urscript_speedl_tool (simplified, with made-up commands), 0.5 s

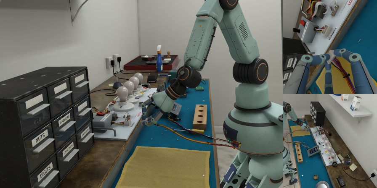R 0 399 1051, -68 72 16, 70 70 -16, 18, tips 0 -8 141, 21 8 147, -20 6 146. Base. Camera 1385, -1 27 96, 100 4 0

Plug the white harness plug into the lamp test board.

speedl(in_tool([0.034, -0.070, 0.016, -0.71, -0.03, -0.02]), a=5)
rq_move(191)
set_thumb([0.000, 0.000, 0.000])
set_index([0.000, 0.000, 0.000])
set_middle([0.000, 0.000, 0.000])
set_base([0.000, 0.000, 0.000])
